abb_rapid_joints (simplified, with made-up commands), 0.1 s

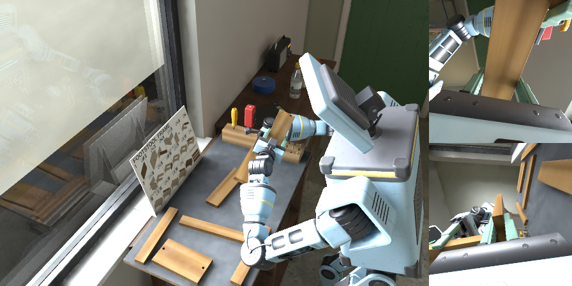R joints 52 41 -39 91 138 -63 -10, 479 -119 1015, -3 100 0, 28 1 -96, 18. L joints 63 18 -55 115 80 -32 141, 392 -135 1127, 5 -100 0, 96 5 27, 64. Torso joints 472. Base. Camera 37 1062 2078, 37 -69 -62, -89 -45 -4
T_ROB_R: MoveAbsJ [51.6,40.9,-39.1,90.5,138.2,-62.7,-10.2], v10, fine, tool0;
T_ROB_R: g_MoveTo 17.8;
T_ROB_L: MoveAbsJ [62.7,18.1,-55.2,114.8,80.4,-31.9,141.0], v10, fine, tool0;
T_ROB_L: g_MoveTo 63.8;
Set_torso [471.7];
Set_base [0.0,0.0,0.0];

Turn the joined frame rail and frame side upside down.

T_ROB_R: MoveAbsJ [53.0,39.3,-37.1,89.7,136.3,-63.5,-21.9], v150, fine, tool0;
T_ROB_R: g_MoveTo 0.0;
T_ROB_L: MoveAbsJ [62.7,20.0,-57.6,117.1,78.7,-30.1,128.0], v100, fine, tool0;
T_ROB_L: g_MoveTo 53.8;
Set_base [0.0,0.1,0.0];
